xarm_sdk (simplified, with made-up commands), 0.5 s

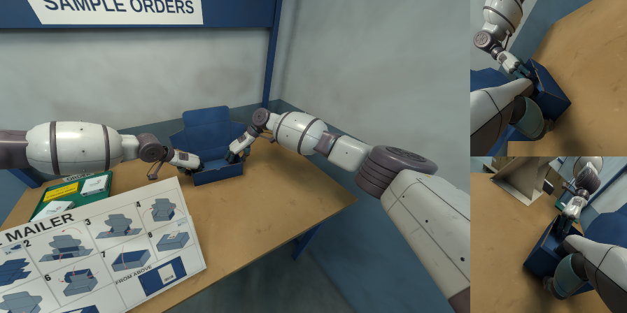R 818 19 29, 9 4 -100, -36 93 1, 10, tips 22 49 149, 30 79 153, 6 79 152. L 737 234 24, 33 10 -94, -30 95 0, 3, tips 21 -49 152, 28 -73 152, 7 -72 153. Base. Head 3 40. Camera 224 4 567, 77 4 -64, 5 -100 0
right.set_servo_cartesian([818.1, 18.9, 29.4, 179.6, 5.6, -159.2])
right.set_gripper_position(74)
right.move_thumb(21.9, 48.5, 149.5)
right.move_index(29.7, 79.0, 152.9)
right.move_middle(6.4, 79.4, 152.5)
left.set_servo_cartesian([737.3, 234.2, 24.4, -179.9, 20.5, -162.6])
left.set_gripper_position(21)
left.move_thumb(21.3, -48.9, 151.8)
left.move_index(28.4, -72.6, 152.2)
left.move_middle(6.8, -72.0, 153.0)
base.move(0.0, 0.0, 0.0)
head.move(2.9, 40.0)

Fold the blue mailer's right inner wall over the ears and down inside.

right.set_servo_cartesian([818.9, 20.0, 31.9, 179.5, 5.6, -159.1])
right.set_gripper_position(0)
right.move_thumb(23.9, 68.1, 142.6)
right.move_index(29.4, 61.9, 148.1)
right.move_middle(6.2, 69.7, 150.6)
left.set_servo_cartesian([737.5, 233.9, 17.7, -180.1, 20.2, -162.8])
left.set_gripper_position(0)
left.move_thumb(25.5, -76.0, 139.8)
left.move_index(29.2, -58.3, 146.9)
left.move_middle(6.5, -64.4, 149.9)
